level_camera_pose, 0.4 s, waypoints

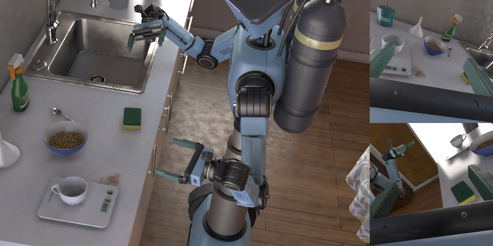R -35 1139 1739, -10 7 -99, -92 37 11, 110. L 67 1137 1159, -92 10 39, 37 -18 91, 110. Camera 1371, 7 65 75, 99 -10 0
R491785685490507401408537511110 L517784540408510539537482591110

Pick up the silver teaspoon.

L491792551417536542540485591110
